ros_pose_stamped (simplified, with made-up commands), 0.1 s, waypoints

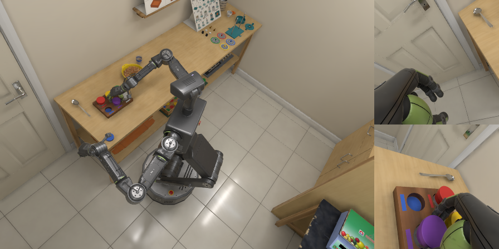R 543 -75 66, 5 0 -100, 88 47 5, 54, tips 15 9 124, 23 78 126, 5 78 125, -11 43 55, -22 42 51. L 447 391 164, -1 0 -100, -100 9 1, 26, tips 15 -26 125, 24 -67 126, 6 -67 126, -10 -40 66, -21 -39 60. Base. Camera -75 859 1551, 5 -55 -83, -92 -34 18
right_pose: {position: {x: 0.5434, y: -0.0750, z: 0.0659}, orientation: {x: 0.514, y: 0.858, z: 0.015, w: 0.022}}
right_gripper: {position: 0.0541}
right_thumb: {thumb_x: 0.0147, thumb_y: 0.0089, thumb_z: 0.1243}
right_index: {index_x: 0.0234, index_y: 0.0779, index_z: 0.1256}
right_middle: {middle_x: 0.0053, middle_y: 0.0782, middle_z: 0.1247}
right_ring: {ring_x: -0.0106, ring_y: 0.0429, ring_z: 0.0554}
right_little: {little_x: -0.0222, little_y: 0.0419, little_z: 0.0506}
left_pose: {position: {x: 0.4466, y: 0.3913, z: 0.1638}, orientation: {x: 0.675, y: -0.738, z: -0.001, w: 0.004}}
left_gripper: {position: 0.0262}
left_thumb: {thumb_x: 0.0153, thumb_y: -0.0261, thumb_z: 0.1245}
left_index: {index_x: 0.0241, index_y: -0.0672, index_z: 0.1255}
left_middle: {middle_x: 0.0062, middle_y: -0.0674, middle_z: 0.1256}
left_ring: {ring_x: -0.0096, ring_y: -0.0405, ring_z: 0.0659}
left_little: {little_x: -0.0214, little_y: -0.0389, little_z: 0.0597}
base: {forward: 0.0000, left: 0.0000, turn_left: 0.000}

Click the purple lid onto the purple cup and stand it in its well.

right_pose: {position: {x: 0.5394, y: -0.0654, z: 0.0827}, orientation: {x: 0.514, y: 0.857, z: 0.014, w: 0.021}}
right_gripper: {position: 0.0756}
right_thumb: {thumb_x: 0.0147, thumb_y: -0.0010, thumb_z: 0.1243}
right_index: {index_x: 0.0234, index_y: 0.0920, index_z: 0.1253}
right_middle: {middle_x: 0.0063, middle_y: 0.0924, middle_z: 0.1247}
right_ring: {ring_x: -0.0106, ring_y: 0.0409, ring_z: 0.0614}
right_little: {little_x: -0.0212, little_y: 0.0389, little_z: 0.0536}
left_pose: {position: {x: 0.4465, y: 0.3911, z: 0.1641}, orientation: {x: 0.675, y: -0.738, z: -0.002, w: 0.004}}
left_thumb: {thumb_x: 0.0152, thumb_y: -0.0260, thumb_z: 0.1244}
left_index: {index_x: 0.0241, index_y: -0.0677, index_z: 0.1255}
left_middle: {middle_x: 0.0063, middle_y: -0.0680, middle_z: 0.1256}
left_ring: {ring_x: -0.0097, ring_y: -0.0405, ring_z: 0.0651}
left_little: {little_x: -0.0210, little_y: -0.0391, little_z: 0.0589}
base: {forward: 0.0001, left: 0.0003, turn_left: 0.000}
